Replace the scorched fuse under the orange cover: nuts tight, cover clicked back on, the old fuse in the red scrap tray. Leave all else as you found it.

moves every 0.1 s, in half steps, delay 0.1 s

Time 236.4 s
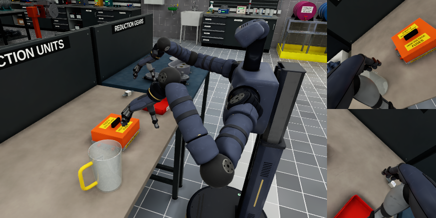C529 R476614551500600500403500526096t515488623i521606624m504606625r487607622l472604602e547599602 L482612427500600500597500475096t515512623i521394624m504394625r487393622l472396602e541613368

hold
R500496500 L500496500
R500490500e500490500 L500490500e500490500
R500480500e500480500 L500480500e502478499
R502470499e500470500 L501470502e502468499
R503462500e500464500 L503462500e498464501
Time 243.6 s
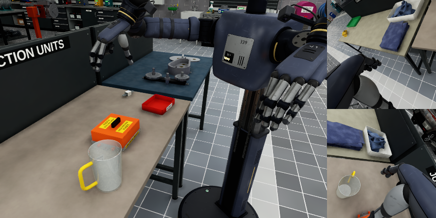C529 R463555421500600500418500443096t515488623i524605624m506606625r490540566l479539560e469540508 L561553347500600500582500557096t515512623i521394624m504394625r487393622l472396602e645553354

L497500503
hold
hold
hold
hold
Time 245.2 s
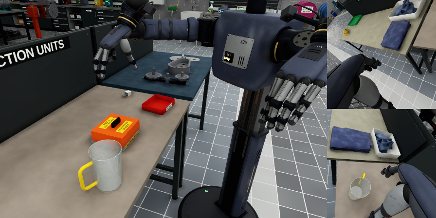C529 R467560419515598490419507442096t515488623i524605624m506606625r490540566l479539560e469543512 L562553347500600500582500558096t515512623i521394624m504394625r487393622l472396602e645554354

R531528487477502464500e498528525
R536528487475504458500e499532533
R542526491474508451500e500534534
R545516491472510445500e503538537
R544512494471514438500e505542543
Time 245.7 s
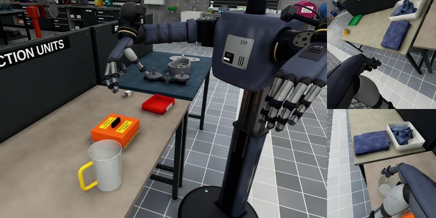C529 R479566414551579467423526442096t515488623i524605624m506606625r490540566l479539560e469552520 L561553347500600500582500558096t515512623i521394624m504394625r487393622l472396602e645554354

R543502495470518431500e506538547
R536494499470520425500e509538550
R525486502471524420500e511538553
R514476507473530413500e515536558
R498470513473534407500e518534558
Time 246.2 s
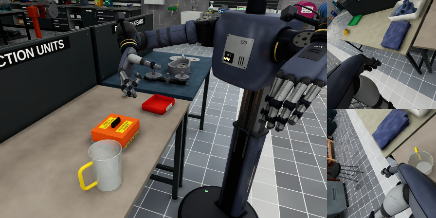C529 R488562413577518439442561446096t515488623i524605624m506606625r490540566l479539560e471562533 L561553347500600500582500558096t515512623i521394624m504394625r487393622l472396602e645554354

R478468521475536403500e522534563
R458474528477540399500e525530566
R436480536479544395500e527524566
R417492544479548392500e530520566
R401512556480552391500e533514566
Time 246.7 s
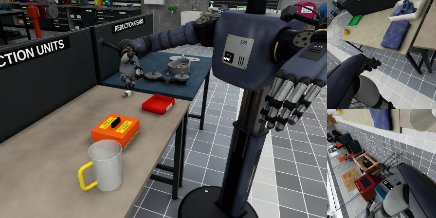C529 R473553420527447420493582443096t515488623i524605624m506606625r490540566l479539560e478569551 L561553347500600500582500558096t515512623i521394624m504394625r487393622l472396602e645554354

R389534571482556389500e534508568
R385556587482560389500e536502567
R388582603483564391500e536496564
R396606618484568392500e536488561
R414624634485574397500e534482555
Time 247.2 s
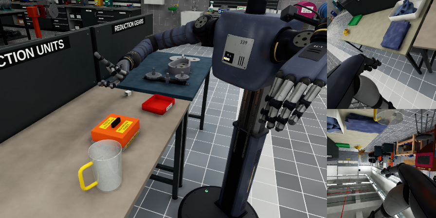C529 R440571446429459443530557423096t515488623i524605624m506606625r490540566l479539560e487568568 L561553347500600500582500558096t515512623i521394624m504394625r487393622l472396602e645554354

R438636650488578403500
R464640662490582408500
R486626656485586415500
R497594623473590426500
R502560577461588439500
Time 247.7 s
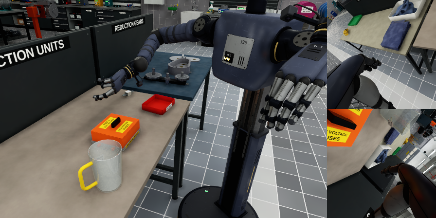C529 R430607488406531513496528404096t515488623i524605624m506606625r490540566l479539560e494563579 L562553348500600500582500558096t515512623i521394624m504394625r487393622l472396602e645554354

R503534537450584451500e488530476
R503518510446578462500e481532466
R506506492446574470500e481538459
R509500482447570474500e481538456
R510496475449566478500e479534454
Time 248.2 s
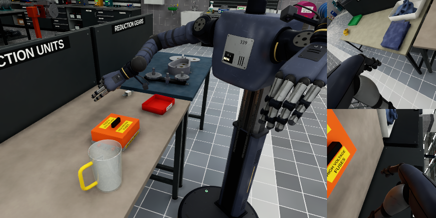C529 R433614493447574541436496424096t515488623i524605624m506606625r490540566l479539560e490571570 L561553347500600500582500558096t515512623i521394624m504394625r487393622l472396602e645554354

R512492471452564481500e480530452
R514490470456560482500e481528453
R517488470460556484500e482524455
R518488472464554486500e484520456
R518486474468550488500e486516456
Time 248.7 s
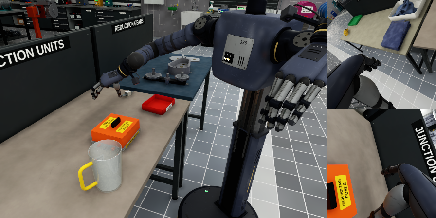C529 R438612484480594526405488473096t515488623i524605624m506606625r490540566l479539560e486578558 L561553347500600500582500558096t515512623i521394624m504394625r487393622l472396602e645554354

R516486476472546489500e488514461
R517486477475542490500e489512462
R516486479478538493500e489510465
R516486481482534494500e491508468
R514486485486528493500e492506472
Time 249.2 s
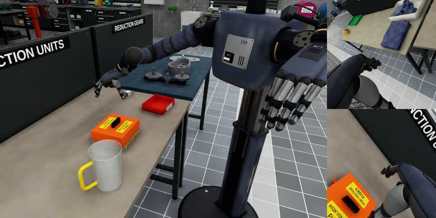C529 R443609478495599509401494513096t515488623i524605624m506606625r490540566l479539560e483581548 L561553347500600500582500558096t515512623i521394624m504394625r487393622l472396602e645554354

R512488487488524495500e494504474
R509490489490522495500e493502477
R509492492492516497500e496502483
R506494495496512498500e498502488
R505496496497508500500e498500491
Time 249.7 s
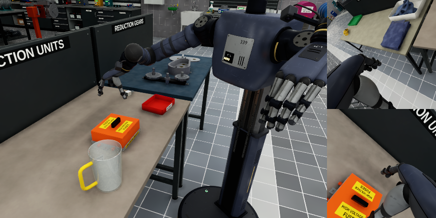C529 R446606475500600501405499530096t515488623i524605624m506606625r490540566l479539560e482582543 L561553347500600500582500558096t515512623i521394624m504394625r487393622l472396602e645554354

hold
hold
hold
R500518503t500507501i500490501m500492500
R500538503t500512501i500485501m500488500
R502564506499502498500t500512501i500486500m500488500
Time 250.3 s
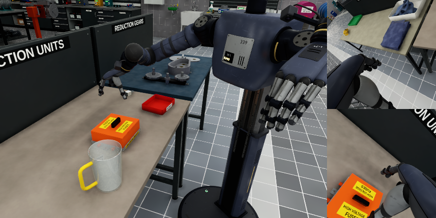C529 R446608475500600500405500532094t515492624i524599625m506602625r490540566l479539560e482583544 L562553347500600500582500558096t515512623i521394624m504394625r487393622l472396602e645553354

R501582507t500513500i500489500m500488500
R502590509500502500500t500512500i500488500m500488500
R502586509500502500500t500513500i500487500m500488500
R502568506500502500500t500512500i500488500m500488500
R501544504t500511500i500488500m500488500e507508505
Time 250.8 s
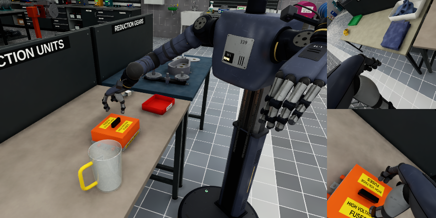C529 R447630477501600500406501534054t515511624i524578625m506583625r490540566l479539560e488590547 L561553347500600500582500558096t515512623i521394624m504394625r487393622l472396602e645553354

R500522503t500510500i500495500m500488500
Rt500509500i500495500m500495500
Rt500503500m500495500
Rt500503500
R500500500t501507498i499495499m500494498r500500499l500500499
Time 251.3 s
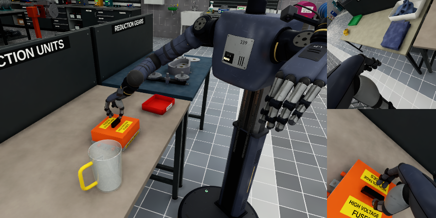C529 R447634477500600500406500534031t515524624i524569625m506570625r490540566l479539560e488590548 L561553347500600500582500558096t515512623i521394624m504394625r487393622l472396602e645554354

R500510500t500503499i500498499m500498499r500501500l500499500
R498522501t501512497i499493498m500494498r500500498l500500498
R498528501500502500500t499501501i500497501m500497501r500500501l500500501
R498528501i500498501
R500526500t499498502i501499501m500498501r500500501
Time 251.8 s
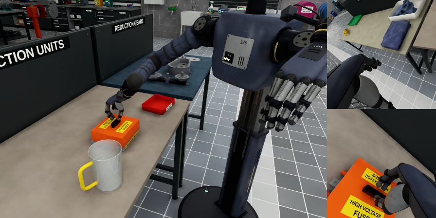C529 R447638477500600500406500535017t515532623i523563625m506563624r490540565l478539559e490592547 L561553347500600500582500558096t515512623i521394624m504394625r487393622l472396602e645554354

R501520502t500502501i500495500m500496501
R503510500t500504500i500495500m500496500
Rt500505500i500495500m500495500
Rt500505500i500501500m500500499
Rt501507498i499495498m500496498l501500499
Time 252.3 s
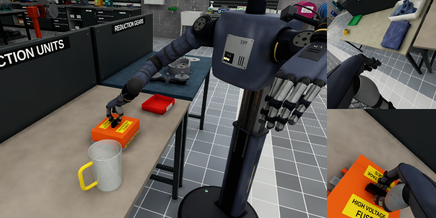C529 R446642478500600500406500535012t515533625i524560626m506560626r490540566l478539560e490593547 L561553347500600500582500558096t515512623i521394624m504394625r487393622l472396602e645554354

R502502499t502522491i498488495m500489494r500500498l501500498
Rt504534483i496480492m499481491r500500497l501500497
R502498499t505538479i496478490m499480489r500500497
R502492499t505537480m498480490r500500497l501500497
R500482500r500500497
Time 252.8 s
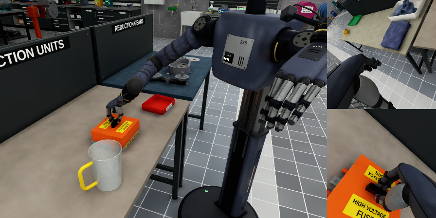C529 R446642477500600500406500535009t514536624i524559625m503559625r490540563l479539557e490593547 L561553347500600500582500558096t515512623i521394624m504394625r487393622l472396602e645554354

R501472502r500500497l500500498
R502464499m497481490r500500497l500500498
R502468499
R500472500r500501497l500501498
R498480501
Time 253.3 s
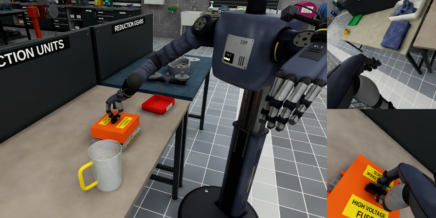C529 R447635477500600500406500535009t516535624i525558625m508559625r490540559l479540554e489591547 L562553347500600500582500558096t515512623i521394624m504394625r487393622l472396602e645554354

hold
Ri495479491m497480489r499501499l500501498
hold
R500496500t505535481i493481492m497481490r500501499
R496480501t507534483i491488495m497482491r500501499l500501499
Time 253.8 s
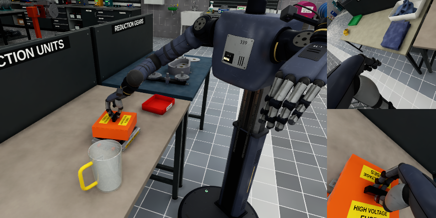C529 R447634477500600500406500535008t513534624i529553624m508560625r490541557l478541551e489591548 L561553347500600500582500558096t515512623i521394624m504394625r487393622l472396602e645554354

R484462506t508532486i493490496m497484492e487480503
R452464517501502502500t508530487r500501499e484472506
R421478531t506528488i498485494m501488494e485472507
R403490538503502500500t502526488i498484493e485474507
R398494540t501526489
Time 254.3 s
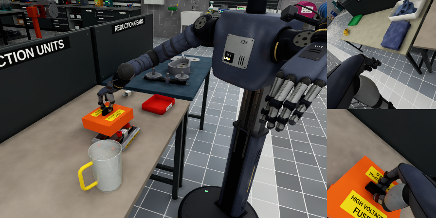C529 R432627483500600501407499536009t518535624i523560626m506558625r490543556l478542550e485585549 L562553347500600500582500558096t515512623i521394624m504394625r487393622l472396602e645553354

R396498539t501525490m500490495
R396500539501502502500
R404506535t501525490i499485494
R417516532501502502500
R444540521503502503500i498486495
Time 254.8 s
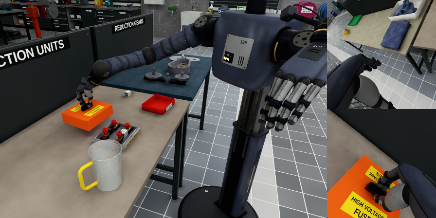C529 R405629493500600503407499537009t516534624i525558625m506558625r490543556l478542550e481581544 L561553347500600500582500558096t515512623i521394624m504394625r487393622l472396602e645554354

R472558511t502525490i497487495
R493568501
R500560500
R502546499
R503530500501502502500t502519493i498490496m499492496e502504493
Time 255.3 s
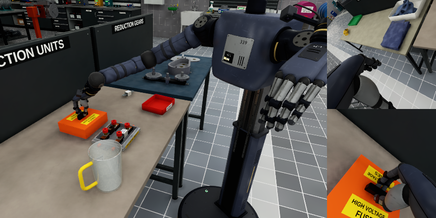C529 R401644494499600503407498538010t516534624i524558625m507559625r490543556l478542550e483586540 L561553347500600500582500558096t515512623i521394624m504394625r487393622l472396602e645554354

R502516499t500507498i499497499m500497499
Rt500499500i500501500m500501500
Rt500498500i500502500m500502500
Rt500497500i500503500m500503500
Rt500496500i500504500m500504500
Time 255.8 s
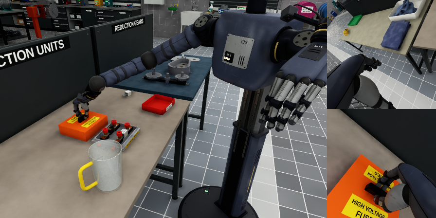C529 R402646494499600504408497539015t515531624i524561626m506561625r490543556l478542550e483586539 L562553347500600500582500558096t515512623i521394624m504394625r487393622l472396602e645553354

Rt500493500i500508500m500507500r500500503l500498504
Ri500506500r500499503l500499503
Rt500497500r500498507l501498506
Rr500499504l501499502
R500494500r500500504l501498503
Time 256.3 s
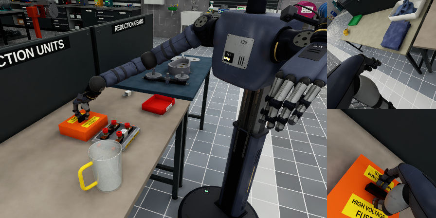C529 R402646494499600504408497539028t515525624i524568626m506568625r490541562l479540556e483586539 L562553347500600500582500558096t515512623i521394624m504394625r487393622l472396602e645553354

R500480500r500500503l501499503
R507468496498508501500
R521462487497524500500r500500502l500500502
R539468472497536500500t500497500i500503500m500503500r500500502
R560484454497542500500r500499501
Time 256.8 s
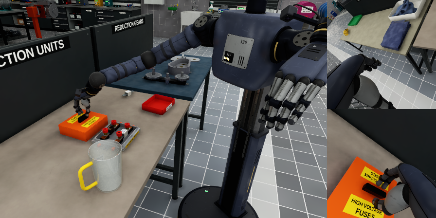C529 R406639491499600502415498552029t515525624i524569626m506569625r490541565l479539559e482586537 L561553348500600500582500558096t515512623i521394624m504394625r487393622l472396602e645553354

R577500445497546500500
R584506441499548498500
R583506443499548498500e511526438
R580506445499546498500e513522439
R568506453499538498500e514520446
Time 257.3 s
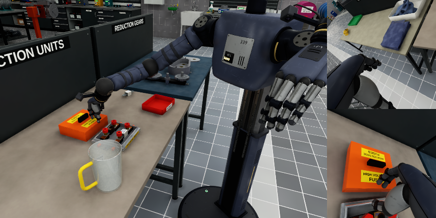C529 R427640477500600500444499583034t515522624i524571626m507571625r490540566l479539559e485593523 L561553347500600500582500558096t515512623i521394624m504394625r487393622l472396602e645554354

R551506464499528498500e506508461
R530504480500518500500e494494481
R512500492500508500500e492490494
hold
hold
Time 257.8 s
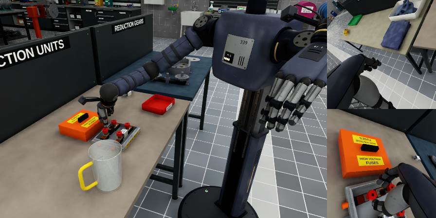C529 R434640471500600500457500590034t515522624i524571626m507571625r490540566l479539559e485593518 L561553347500600500582500558096t515512623i521394624m504394625r487393622l472396602e645554354

hold
R500512500
R499526498
R500536500
R500534500t500505500i500495500m500495500
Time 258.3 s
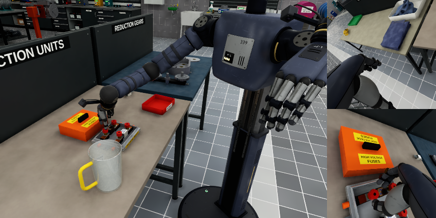C529 R434645471500600500456500590034t515522624i524571626m507571625r490540566l479539559e486594517 L562553347500600500582500558096t515512623i521394624m504394625r487393622l472396602e645554354

R500528500t500506500i500494500
R500520500i500494500m500495500
R501512502t500505500i500494500m500495500
R501504502500496500500t500499500i500494500m500495500
R500502500500476500500t500501500i499498500m500499500
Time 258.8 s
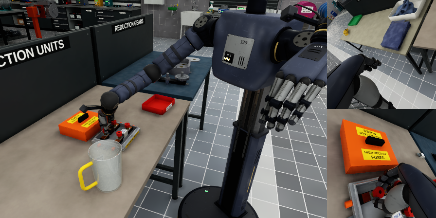C529 R434649471500600500456500590023t515527625i525564626m507565626r490540566l479539559e487595517 L562553347500600500582500558096t515512623i521394624m504394625r487393622l472396602e645554354

R500502500500452500500t501513496i498494497m499495497r500500499l500501499
R500502500500426500500t502525492i498489496m499490495r500500497l501501498
R500502500500404500500t503532487i498485494m499486493l501501497e492480596
R501500502500392500500t502530488m500487494r500500497
R501500502499390498500m500486494r500500497l500500498
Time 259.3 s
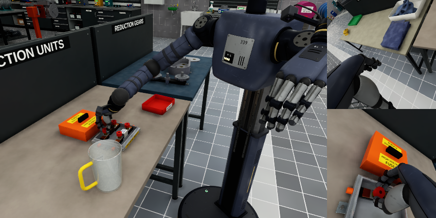C529 R434650471500600500408500539019t516529624i524562625m506564625r490540563l479540556e486592537 L562553347500600500582500558096t515512623i521394624m504394625r487393622l472396602e645554354

R500500503499390498500r500500497l500500498e497452598
R498500501500390500500r500500497l500500498
R501500502500392500500r500500497l500501498
R501502502499396498500e489438549
R498502501497412500500r499501498l500501498
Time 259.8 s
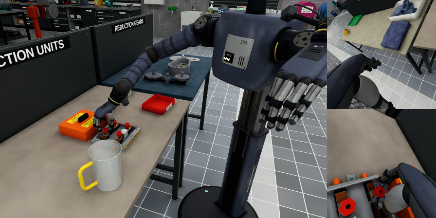C529 R435650471501600501417501444019t515530624i525562625m506564625r491540559l479540553e485578556 L562553347500600500582500558096t515512623i521394624m504394625r487393622l472396602e645554354

R498500501497430500500
R498500501499438498500
R498502501500442500500r500501499l500501499
R498500501500442500500
R497500500500442500500
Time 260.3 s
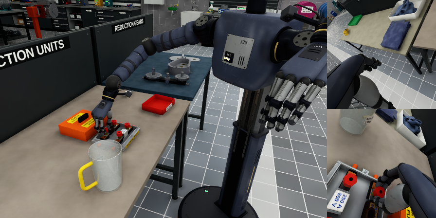C529 R435650471500600501462501407019t515530624i525562625m506564625r490541557l478542551e482572556 L562553347500600500582500558096t515512623i521394624m504394625r487393622l472396602e645553354

R497500500500442500500r500502499
R497500500498436501500
R497500500498420501500e493536446
R497500500500408500500
R497500500500398500500
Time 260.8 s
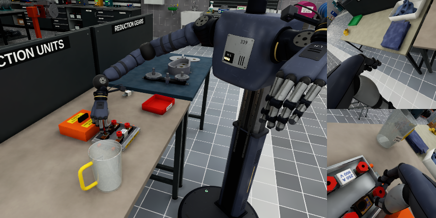C529 R435650472500600500527500404019t515530624i525562625m506564625r490543556l478542551e480578544 L562553348500600500582500558096t515512623i521394624m504394625r487393622l472396602e645554354

R497500497500398500500
R497500497502414499500
R499500498502438499500t502521493i498489497m500490496
R500498497501466502500t500506498i499497499m500497499
Rt500499500i500501500m500501500
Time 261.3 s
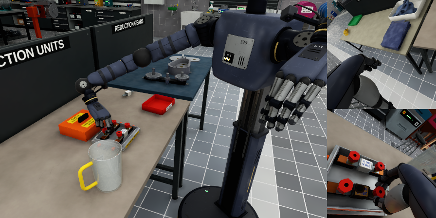C529 R434650472500600499580500441020t516529624i525563625m506564625r490543556l478542551e476577520 L562553347500600500582500558096t515512623i521394624m504394625r487393622l472396602e645554354

Rt499498500i500502500m500502500
R500498500502500499500t499498500i500503500m500504500
Rt499496500i500505500m500504500
Rt499496500i499505500m500504500r500499502l500500503
Rt499497500m500502500r500498506l500498505
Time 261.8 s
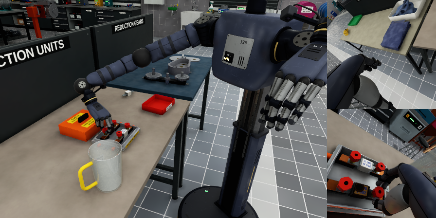C529 R434649471500600500581500441030t515524624i525568625m506569625r490543556l478542552e476576519 L561553347500600500582500558096t515512623i521394624m504394625r487393622l472396602e645554354

R500500500t500499500r500499504l501497504
Rr500497504l501498504e507514496
Rr500498504l500500502e512522495
Rl500500502e513522494
Rl500500502e511518491
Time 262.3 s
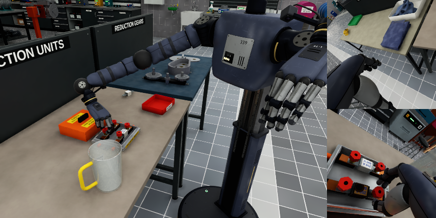C529 R434649471500600500581500441032t515523624i524570625m506570625r490539564l478540557e477580518 L561553347500600500582500558096t515512623i521394624m504394625r487393622l472396602e645554354

Rr500501501e509516492
Rr500501501e511516491
R500498500r500501501l501500501e511516488
Re511516488
Rr500500501e511514485
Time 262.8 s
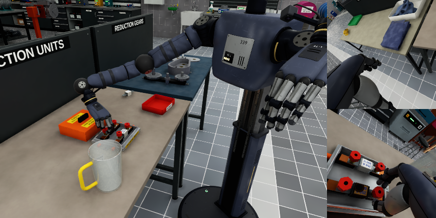C529 R434649471500600500581500441032t515523624i524570625m506570625r490540565l479539559e480584516 L561553347500600500582500558096t515512623i521394624m504394625r487393622l472396602e645554354

hold
hold
Re503504495
hold
hold
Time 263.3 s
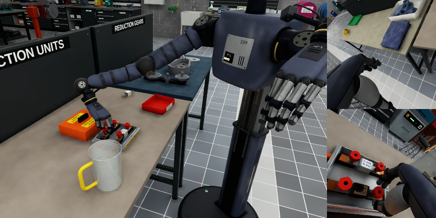C529 R434649471500600500581500441032t515523624i524570625m506570625r490540566l479539560e481586514 L561553347500600500582500558096t515512623i521394624m504394625r487393622l472396602e645554354

hold
R500500500500522500500
R500500500500548500500
R500502503500576500500
R501500502500598500500
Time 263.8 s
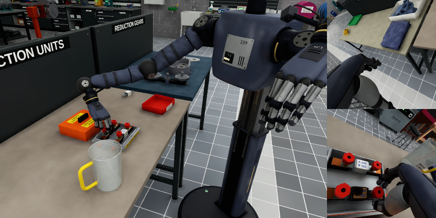C529 R434649471500600500558500419032t515523624i524570625m506570625r490540566l479539560e486594523 L561553347500600500582500558096t515512623i521394624m504394625r487393622l472396602e645554354

R503500503500608500500
R503500500498610501500
R502500499498610501500
R500500497499608498500e578552518
R500500497499608498500
